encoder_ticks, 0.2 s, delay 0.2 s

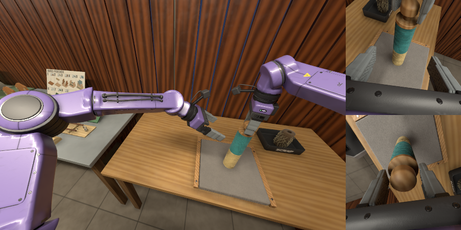R joints 141 42 54 90 87 115 -73, 509 -248 309, 0 0 -100, 95 -31 0, 56. L joints 127 23 64 97 -9 -33 140, 494 -122 302, 9 -84 -54, -99 -11 0, 94. Torso joints 615. Base. Camera 136 6 625, 79 11 -61, 13 -99 0
3658,2528,2663,3068,3041,3356,1214,56,3493,2315,2775,3153,1949,1671,3643,94,615,0,0,2048

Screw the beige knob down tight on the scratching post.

3663,2526,2656,3067,3048,3351,506,56,3493,2315,2775,3153,1949,1671,3643,94,615,0,0,2048
